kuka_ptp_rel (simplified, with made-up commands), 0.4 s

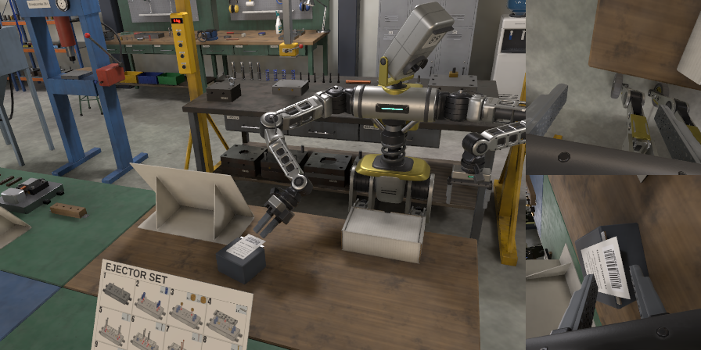R joints 82 43 -110 89 -153 73 6, 596 -342 98, 62 -51 -59, -59 18 -79, 38. L joints 97 78 -105 135 -95 83 -123, 301 280 143, 0 0 -100, 0 -100 0, 100. Torso joints 481. Base. Camera 1690 191 939, -81 -37 -46, -38 92 -8

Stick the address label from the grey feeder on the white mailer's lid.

R: PTP_REL {A1 -0.73, A2 -1.10, A3 0.23, A4 -5.32, A5 0.58, A6 -3.68, A7 -1.79}
R: GRIP(18.0)
L: PTP_REL {A1 -0.05, A2 -0.31, A3 -0.02, A4 -0.28, A5 0.06, A6 -0.02, A7 0.02}
